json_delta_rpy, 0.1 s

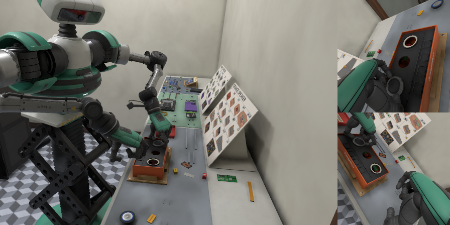R 405 -206 930, 0 0 -100, 76 65 0, 30, tips 16 16 107, 16 78 107, 6 43 74, -10 40 66, -21 39 59. L 407 52 855, 0 1 -100, -86 51 1, 25, tips 17 -19 107, 17 -74 107, 7 -44 63, -10 -43 56, -22 -42 51. Base. Camera 704 -752 1347, -28 88 -37, 94 33 5

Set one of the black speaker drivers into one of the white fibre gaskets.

{"left": {"grip": 0.28, "thumb": {"thumb_x": -0.9, "thumb_y": 1.0, "thumb_z": -0.6}, "index": {"index_x": -0.4, "index_y": -1.6, "index_z": -0.1}}}
